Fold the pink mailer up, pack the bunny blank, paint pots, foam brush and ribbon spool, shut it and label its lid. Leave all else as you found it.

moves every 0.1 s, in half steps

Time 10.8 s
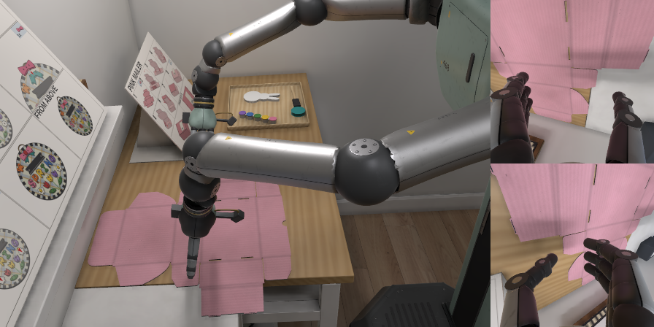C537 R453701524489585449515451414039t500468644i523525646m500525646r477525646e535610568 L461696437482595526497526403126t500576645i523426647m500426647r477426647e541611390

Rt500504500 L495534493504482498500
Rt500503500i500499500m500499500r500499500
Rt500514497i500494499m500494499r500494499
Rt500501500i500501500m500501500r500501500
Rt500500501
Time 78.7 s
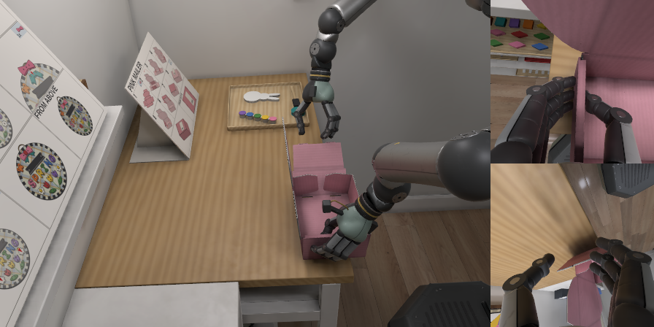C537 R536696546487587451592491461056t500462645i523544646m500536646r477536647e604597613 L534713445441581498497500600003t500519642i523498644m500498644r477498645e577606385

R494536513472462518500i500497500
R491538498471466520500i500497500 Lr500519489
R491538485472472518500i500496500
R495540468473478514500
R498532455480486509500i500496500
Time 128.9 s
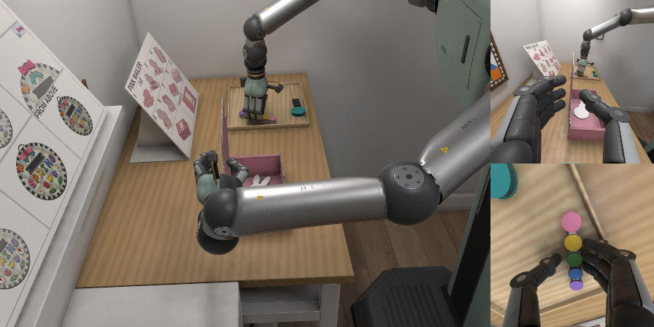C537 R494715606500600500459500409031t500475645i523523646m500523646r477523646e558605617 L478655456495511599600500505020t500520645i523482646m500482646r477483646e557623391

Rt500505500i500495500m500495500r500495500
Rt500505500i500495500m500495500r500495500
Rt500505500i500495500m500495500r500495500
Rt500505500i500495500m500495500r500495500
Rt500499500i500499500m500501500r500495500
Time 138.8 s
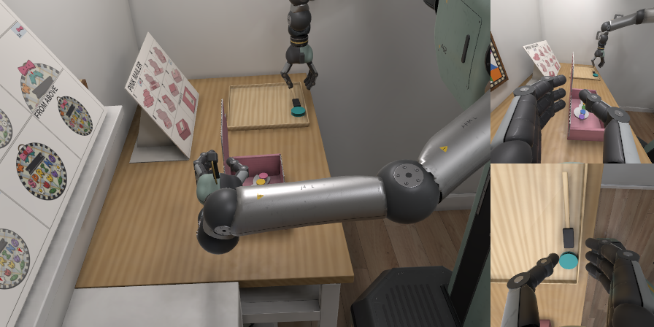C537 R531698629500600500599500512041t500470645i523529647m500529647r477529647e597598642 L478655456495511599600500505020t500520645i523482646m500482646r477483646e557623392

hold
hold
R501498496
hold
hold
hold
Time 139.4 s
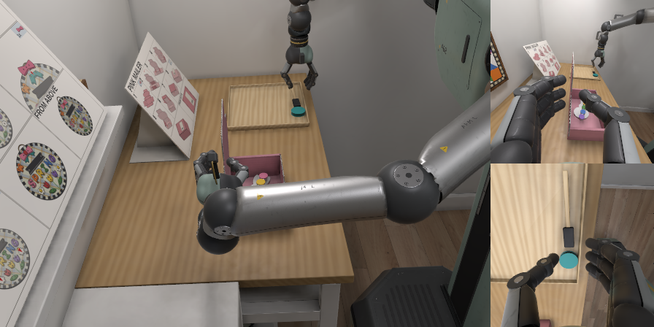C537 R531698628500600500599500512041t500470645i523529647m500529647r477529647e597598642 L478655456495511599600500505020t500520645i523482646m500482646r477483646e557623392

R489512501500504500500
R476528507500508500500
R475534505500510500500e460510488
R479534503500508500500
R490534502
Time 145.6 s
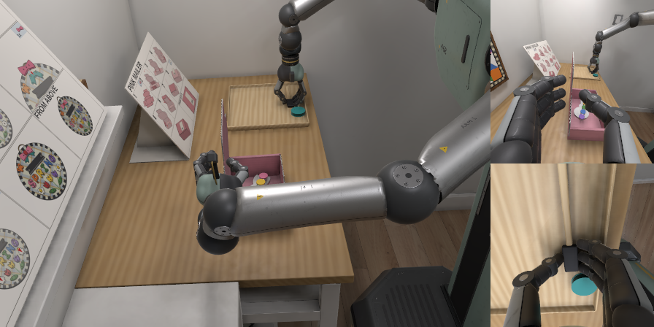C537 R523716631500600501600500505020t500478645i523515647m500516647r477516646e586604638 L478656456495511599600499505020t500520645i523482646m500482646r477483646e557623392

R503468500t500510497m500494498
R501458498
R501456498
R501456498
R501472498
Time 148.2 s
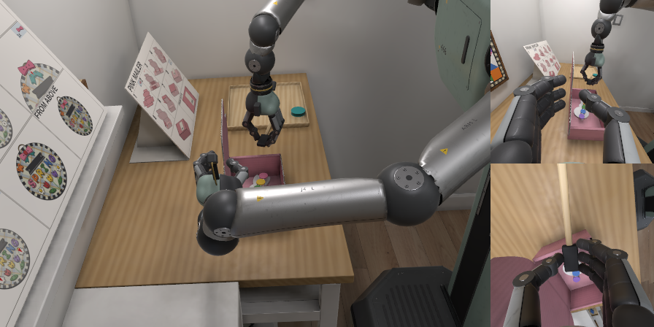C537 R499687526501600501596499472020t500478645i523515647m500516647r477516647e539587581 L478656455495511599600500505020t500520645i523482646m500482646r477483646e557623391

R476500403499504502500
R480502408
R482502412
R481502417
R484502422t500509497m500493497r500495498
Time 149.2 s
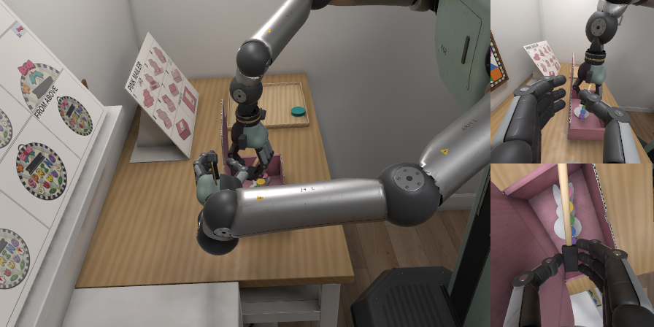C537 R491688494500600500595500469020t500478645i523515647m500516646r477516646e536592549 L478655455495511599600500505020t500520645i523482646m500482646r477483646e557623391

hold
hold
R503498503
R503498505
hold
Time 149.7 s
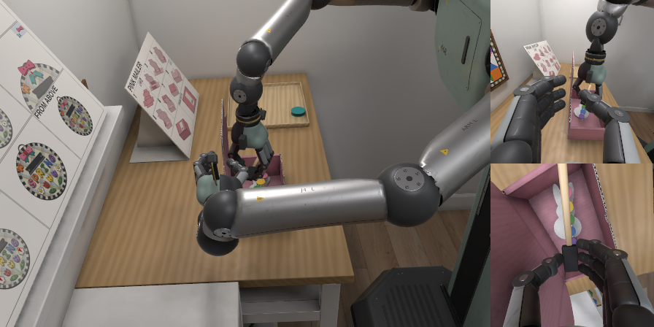C537 R491688494500600500595500469020t500478645i523515647m500516646r477516646e536592549 L478656455495511599600500505020t500520645i523482646m500482646r477483646e557623391

hold
hold
R500522503500494513500
R497546500499492523500
R500556500499494517500
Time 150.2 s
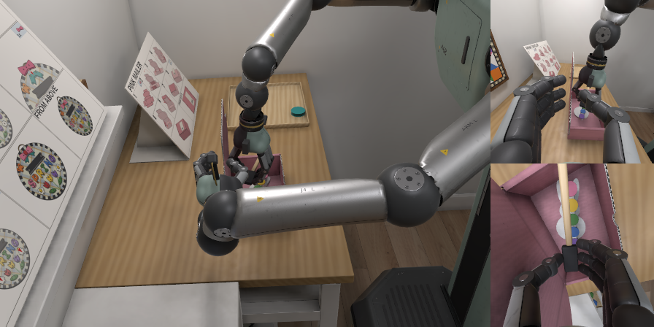C537 R491693494492600500596508472020t500478645i523515647m500516646r477516646e535594552 L478656455495511599600500505020t500520645i523482646m500482646r477483646e557623391

R502558501
R502554501500498503500e499532486
R502546501e501526483
R503534503499500502500 Le495494506
R503524503
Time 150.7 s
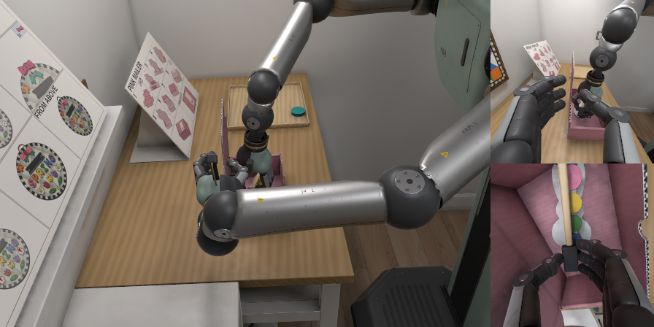C537 R490707494488599500596511474020t500478645i523515647m500516646r477516646e535601550 L478656455495511599600499505020t500520645i523482646m500482646r477483646e557624391

hold
hold
R502498501
hold
Rt500507498i500497499m500495498r500497499
Rt500502500i500499500m500498500r500499500
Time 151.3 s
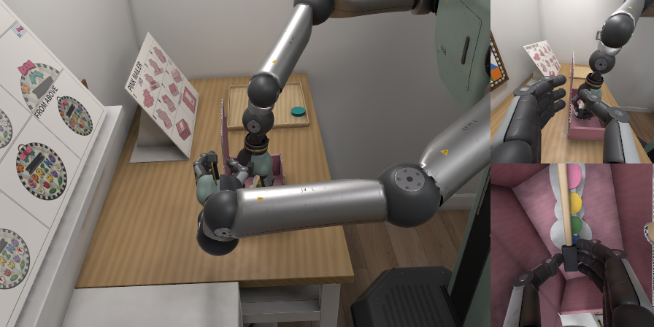C537 R490709494488599499596511474020t500477645i523515647m500516646r477516646e535602550 L478656455495511599600500505020t500520645i523482646m500482646r477483646e557623391

Rt500499500i500501500m500501500r500501500
hold
Rt500499500i500501500m500501500r500501500
Ri500501500m500501500r500501500
Rt500497500i500504500m500503500r500503500
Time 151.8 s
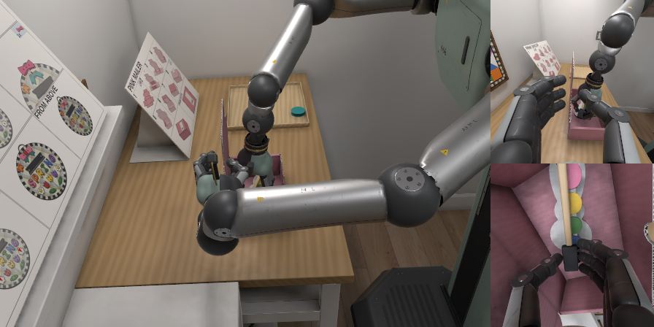C537 R490709494488599499596511474024t500475645i523517647m500517646r477517647e535602550 L478656455495511599600500505020t500520645i523482646m500482646r477483646e557623391

Rt500493500i500510500m500509500r500509500
Rt500490499i500515499m500512500r500512500
Ri500512500m500511500r500511500
Rt500496500i500507500
Rt500499500
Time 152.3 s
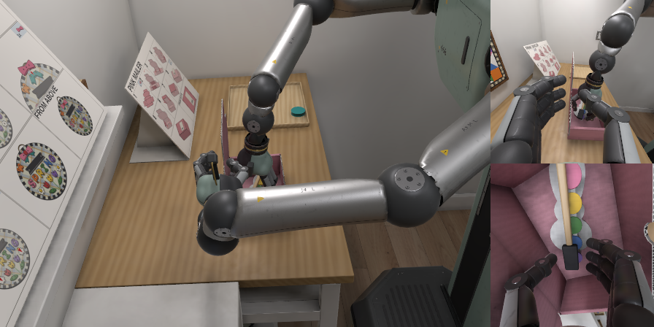C537 R490709494488599499596511474046t500466645i523531647m500530647r477530647e535602550 L478655455495511599600500505020t500520645i523482646m500482646r477483646e557623391

Rt500501500
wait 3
R503492503
R503464503
R503434505
R509428523500504497500
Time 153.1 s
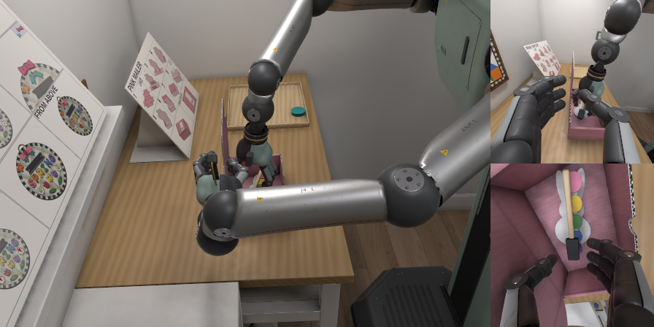C537 R490701494488599499596511474046t500467645i523531647m500531647r477531647e535598552 L478656455495511599600499505020t500520645i523482646m500482646r477483646e557623391

R517440545499508494500
R524454574499512492500
R534466598502518488500
R538472611500524487500
R539478610499528489500
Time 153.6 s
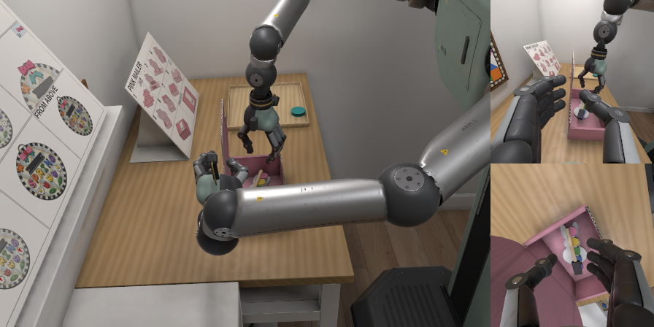C537 R498689519497600500591503458046t500467645i523531647m500531647r477531647e537590573 L478656455495511599600499505020t500520645i523482646m500482646r477483646e557623391

R541484614499538492500e526486597
R541488614499546494500e534472590
R541492617500554497500
R542498615501560498500
R542500615501562498500
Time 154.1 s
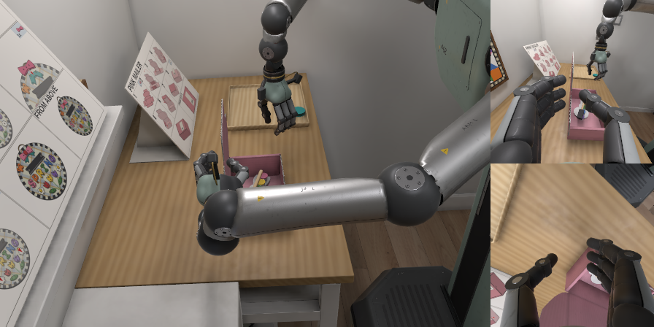C537 R509687550500600500560500420046t500467645i523531647m500531647r477531647e548587602 L478655455495511599600500505020t500520645i523482646m500482646r477483646e557623391

R542500615501562498500
R541498614500562500500e566504580
R539498613500562500500e573504578
R539498610500562500500
R541498614501562498500
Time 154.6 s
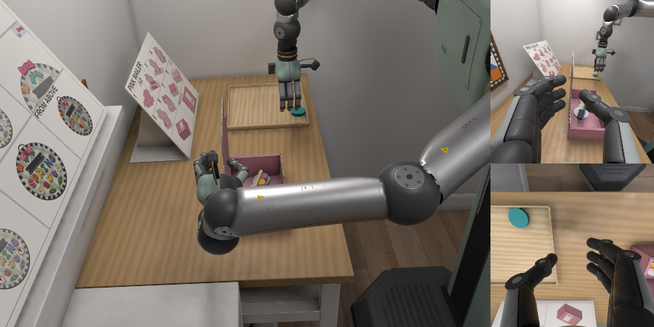C537 R520687582500600500504500400046t500467645i523531647m500531647r477531647e568590626 L478655455495511599600500505020t500520645i523482646m500482646r477483646e557623391

R541500614501562498500
R540502608501558498500
R536514595500546500500
R531530582502532501500
R523546563503516500500
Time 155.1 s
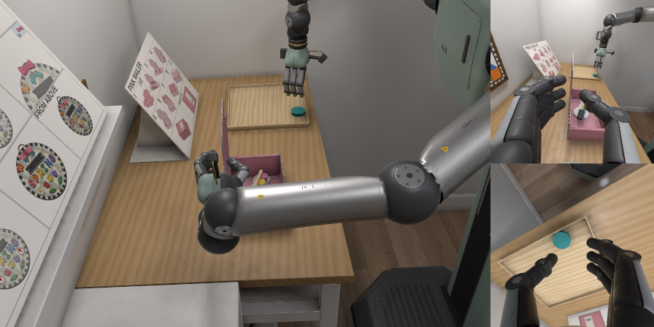C537 R529692608500600500462500408046t500467645i523531647m500531647r477531647e589596639 L478655456495511599600500505020t500520645i523482646m500482646r477483646e557623391

R519554549501506498500
R511534527
hold
hold
hold
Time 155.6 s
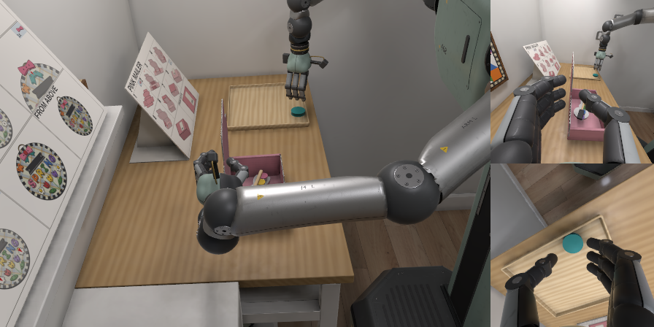C537 R530698614501600500461500408046t500467645i523531647m500531647r477531647e592599641 L478655456495511599600500505020t500520645i523482646m500482646r477483646e557623391

R501498498
hold
R500506497500494500500t500497500i500504500m500504500r500504500
R497516497500482500500t500493500i500507500m500507500r500507500
R494524498500474500500t500490500i500510500m500510500r500510500
R493528496499472502500t500489500i500510500m500511500r500511500
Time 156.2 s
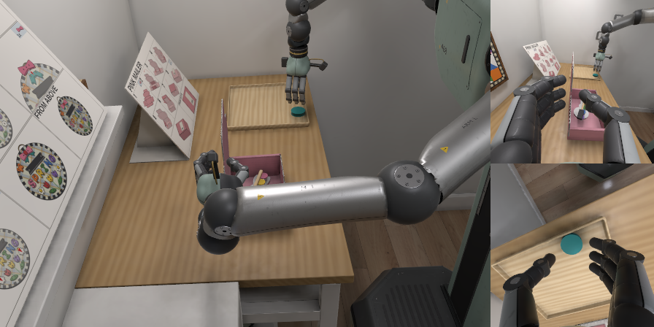C537 R529702613501600500472500404056t500462645i523536647m500536647r477536647e590599640 L478655456495511599600500505020t500520645i523482646m500482646r477483646e557623391

R495530496499476502500
R498532496502482501500m500504500
R498534499502490501500i500502500
R501538498
R501536498
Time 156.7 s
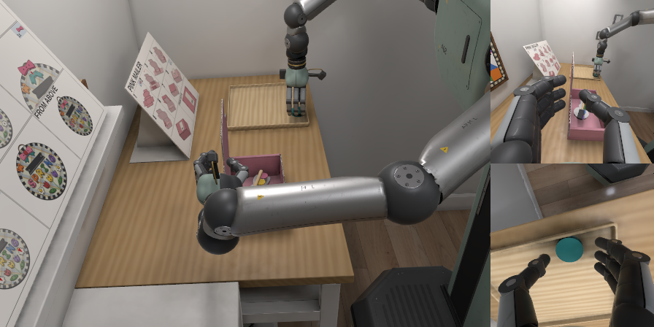C537 R528712613501600500486500401071t500455645i523543647m500543647r477544647e586602638 L478655456495511599600500505020t500520645i523482646m500482646r477483646e557623391

R503528500e485504493
R503518500
hold
R503502500
Rm500501500
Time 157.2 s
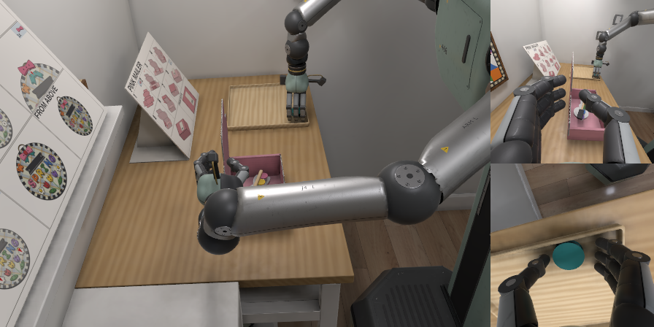C537 R528716613500600500486500401071t500455645i523543647m500543647r477544646e585603637 L478655456495511599600500505020t500520645i523482646m500482646r477483646e557623391

hold
Rt500504500i500497500m500496500r500496500
Rt500505500i500495500m500495500r500495500
Rt500505500m500495500r500495500
Rt500505500i500495500m500495500r500495500
Rt500505500i500495500m500495500r500495500
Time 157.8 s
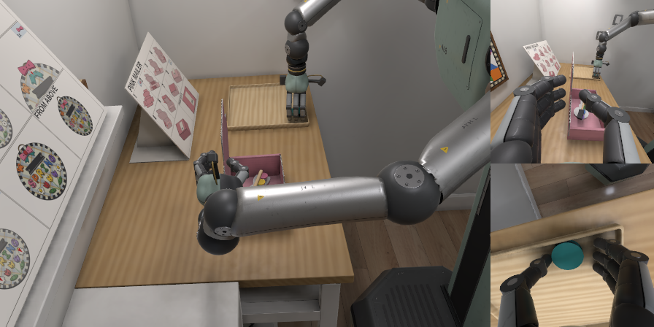C537 R528716612500600499486499401063t500459645i523540647m500540646r477540646e585603637 L478655455495511599600500505020t500520645i523482646m500482646r477483646e557623392

Rt500505500i500495500m500495500r500495500
Rt500505500i500495500m500495500r500495500
Rt500505500i500495500m500495500r500495500
Rt500505500i500495500m500495500r500495500
Rt500505500i500495500m500495500r500495500
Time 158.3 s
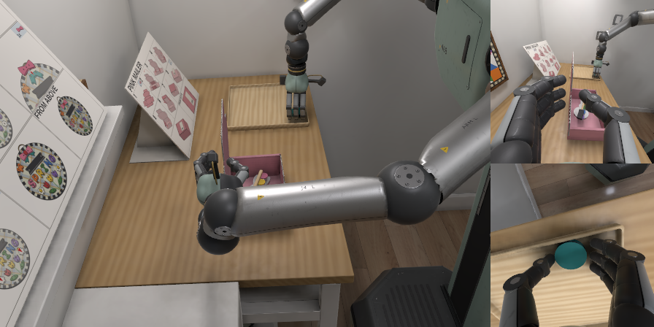C537 R528716612500600500486500401053t500464645i523535647m500534646r477535646e584603637 L478655456495511599600500505020t500520645i523482646m500482646r477483646e557623391

Rt500505500i500495500m500495500r500495500
Rt500505500i500495500m500495500r500495500
Rt500505500i500495500m500495500r500495500
Rt500501500i500495500m500501500r500495500
Ri500495500r500495500
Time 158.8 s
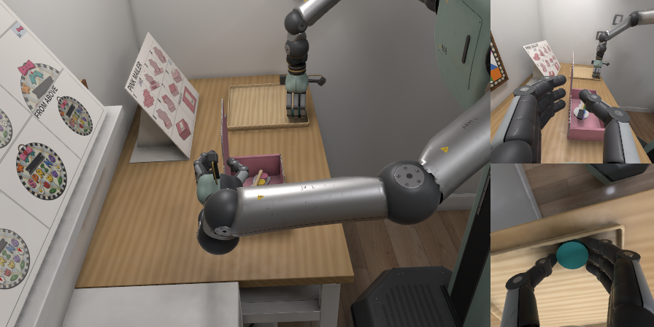C537 R528716613500600500485500401047t500467645i523529647m500532647r477529646e584603637 L478655456495511599600500505020t500520645i523482646m500482646r477483646e557623392

Rt500499500i500495500r500496500
Ri500495500r500496500
Ri500495500r500496500
Ri500495500r500496500
Ri500499500r500496500
Rr500496500
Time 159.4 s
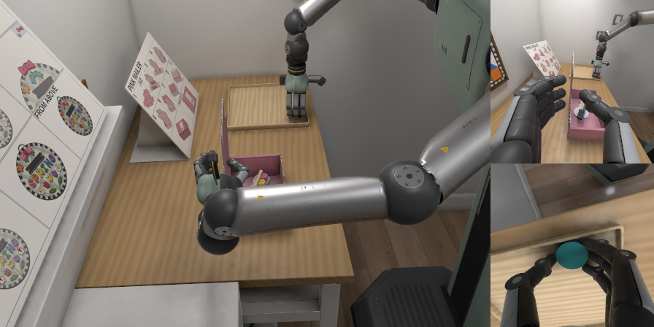C537 R528716612500600500485500401048t500466645i523525647m500532646r477522646e584603637 L478655456495511599600500505020t500520645i523482646m500482646r477483646e557623391

Rr500496500
Rr500496500
Rr500496500
Rr500496500
Rr500496500
Rt500503500i500498500m500499500r500499500
Rt500507498i500497499m500497499r500499499
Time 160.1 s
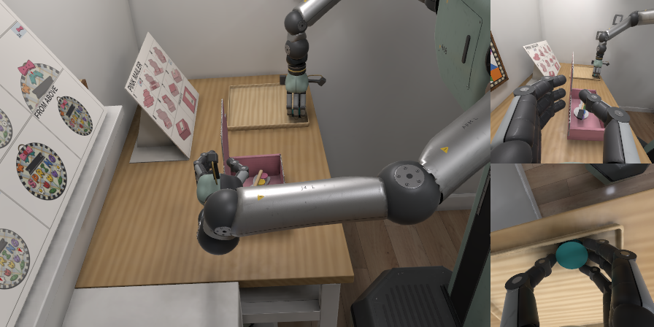C537 R528716612500600500486500401049t500466645i523525647m500533646r477517647e584603637 L478655456495511599600500505020t500520645i523482646m500482646r477483646e557623391

Rt500511498i500495499m500495500r500497499
Ri500494499r500496499
R504496501i500493499m500495500r500495499
R504488501t500509498m500494499
R502476501
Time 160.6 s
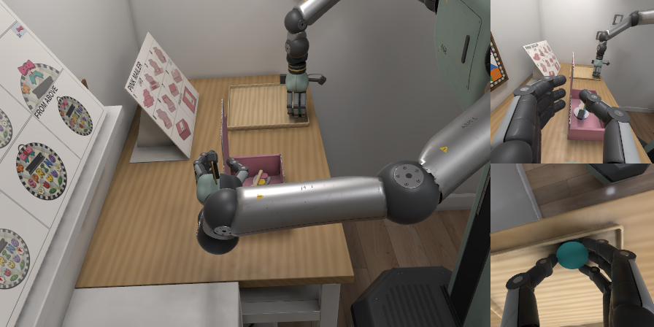C537 R528714613500600500485500401045t500469645i523525647m500531647r477516646e585603637 L478655456495511599600499505020t500520645i523482646m500482646r477483646e557623391

R501464498
R503458497t500508498m500496499
R501454498t500506499i500495499r500497499
R501462498
hold
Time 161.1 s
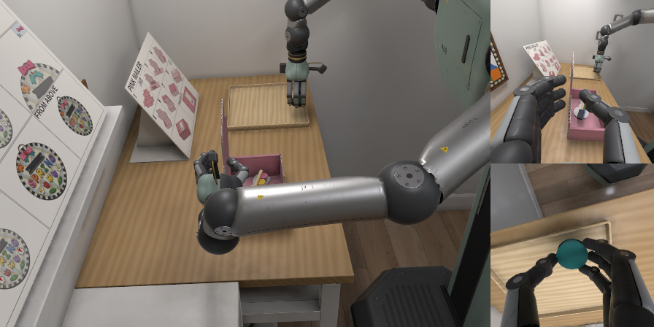C537 R528705613500600500485500401045t500468645i523525647m500531646r477516646e588600639 L478655456495511599600500505020t500520645i523482646m500482646r477483646e557623391

hold
R500498500
hold
R495484475500490500500
R485460430500476500500
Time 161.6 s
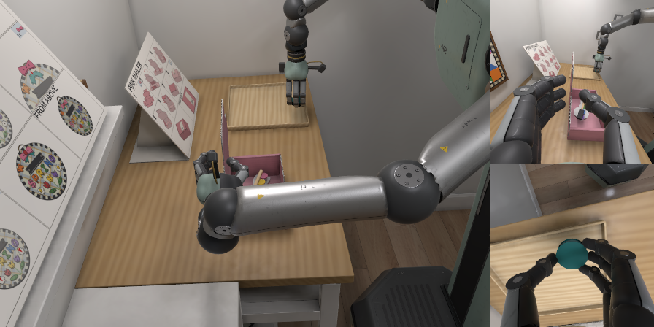C537 R527702609500600500491500400045t500468645i523525647m500531646r477516646e587600639 L478655456495511599600500505020t500520645i523482646m500482646r477483646e557623391

R477450398500464500500e439476468
R473454387500456500500e425472456
R473462387500448500500e423474452
R474470383500442500500e416476439
R473478385500440500500e417476431
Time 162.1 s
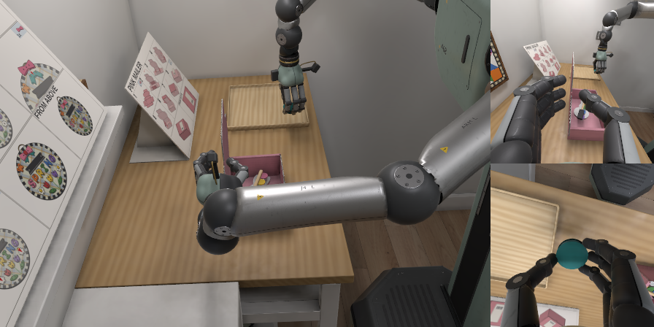C537 R519692577500600501538501408045t500468645i523525647m500531646r477516646e569592627 L478656456495511599600500505020t500520645i523482646m500482646r477483646e557623391

R472476383498440499500
R472476383498440499500
R473482385500438500500
R472486383499438502500
R472490383497440500500e441486399
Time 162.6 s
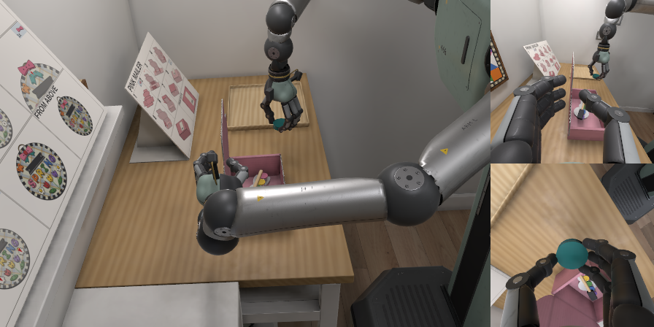C537 R511687545501600501583500445045t500468645i523525647m500531646r477516646e549588604 L478655455495511599600500505020t500520645i523482646m500482646r477483646e557623391

R473494382497438500500
R472496383499438502500
R472500383499442502500
R472498389500450500500t500508498i500494498
R474500396499460502500t500507499i500495499r500498500
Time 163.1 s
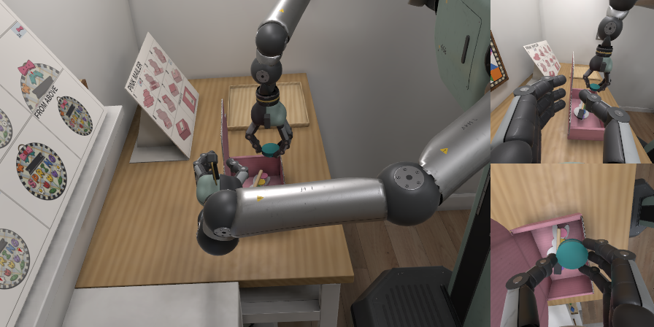C537 R503687512501600501600499495045t500468645i523524647m500531646r477516646e538586574 L478656455495511599600500505020t500520645i523482646m500482646r477483646e557623391

R476500403499470502500e488502395
R478500410499480502500
R479500413499490502500r500497499
R481504419499496502500t500508499
R481504419
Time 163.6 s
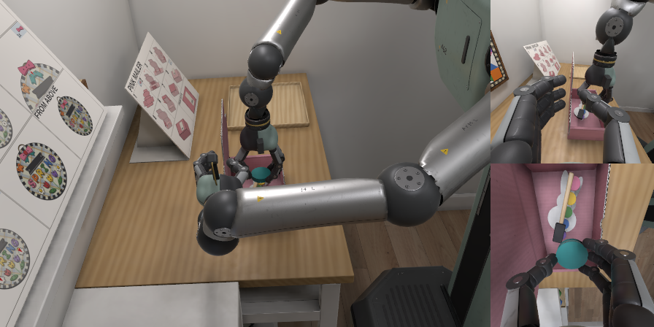C537 R497688487501600500600499509045t500468645i523524647m500531646r477516646e537588547 L478656455495511599600500505020t500520645i523482646m500482646r477483646e557623391

R486502439t500508498
R496498473t500507498r500498499
hold
hold
hold
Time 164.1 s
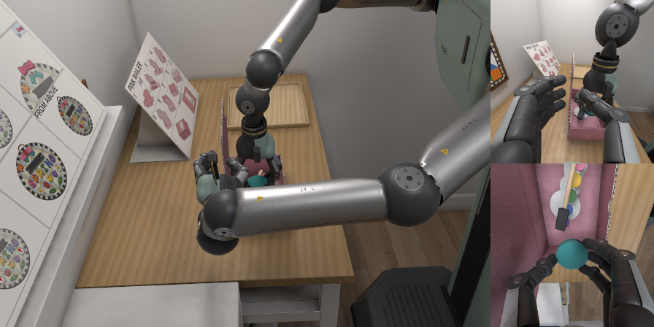C537 R495688481500600500600500508045t500468645i523525647m500531646r477516646e538590537 L478655455495511599600500505020t500520645i523482646m500482646r477483646e557623391

hold
R500520497502486501500
R497540495502474501500
R497552495500478500500
R497558500500488500500
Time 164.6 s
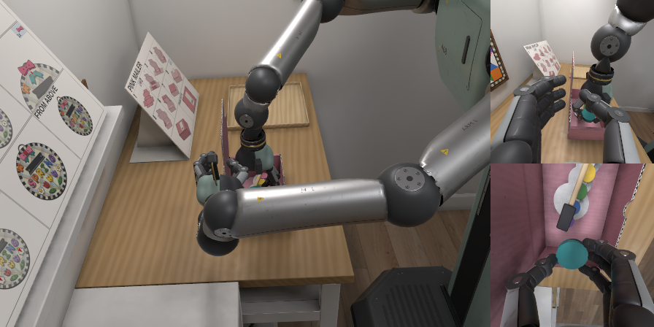C537 R494698480500600501597500523045t500468645i523525647m500531646r477516646e539595533 L478656455495511599600500505020t500520645i523482646m500482646r477483646e557623391

R500564503
R503562503
R504558501499500502500
R504550501
R503538503e509544486
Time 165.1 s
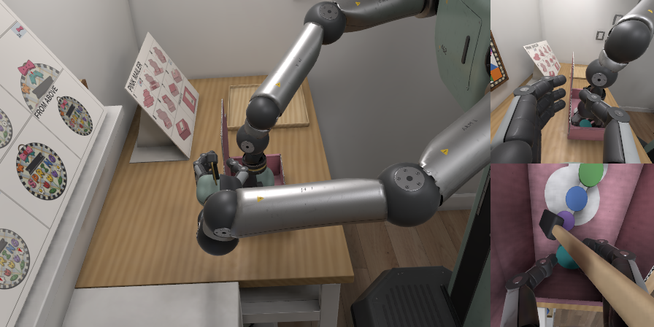C537 R494714480500600501597500524045t500468645i523525647m500531646r477516646e540607529 L478656455495511599600500505020t500520645i523482646m500482646r477483646e557623391

R503524503
R505514504
hold
hold
Ri500494498
Rt500506499i500496499m500497500
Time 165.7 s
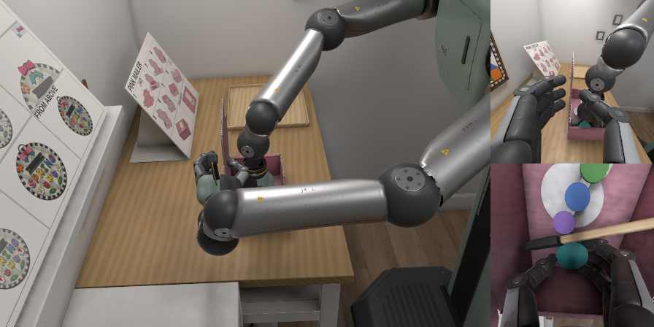C537 R494717480500600501597500523045t500468645i523524647m500531646r477516646e541611529 L478656455495511599600500505020t500520645i523482646m500482646r477483646e557623391

Rt500502500i500499500m500499500r500499500
Rt500499500i500501500m500501500r500501500
hold
Rt500499500i500502500m500501500r500502500
Rt500499500m500501500
